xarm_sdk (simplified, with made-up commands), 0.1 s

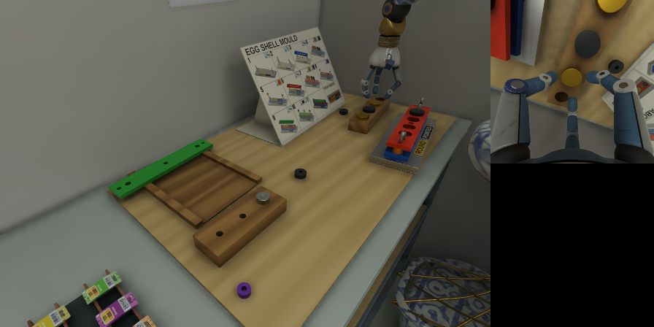R 523 -89 90, 0 0 -100, 100 -2 0, 51, tips 0 -34 147, 29 16 147, -29 17 147. Base. Camera 204 861 425, 60 -58 -55, -72 -69 -5
arm.set_servo_cartesian([523.2, -89.4, 89.6, 179.8, -0.1, 89.0])
arm.set_gripper_position(306)
arm.move_thumb(0.0, -34.0, 146.6)
arm.move_index(28.9, 16.5, 146.7)
arm.move_middle(-28.8, 17.2, 146.8)
base.move(0.0, 0.0, 0.0)

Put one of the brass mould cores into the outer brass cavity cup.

arm.set_servo_cartesian([522.7, -89.7, 69.2, 179.7, -0.1, 89.0])
arm.set_gripper_position(313)
arm.move_thumb(0.0, -34.8, 146.6)
arm.move_index(29.5, 17.0, 146.7)
arm.move_middle(-29.8, 17.6, 146.8)
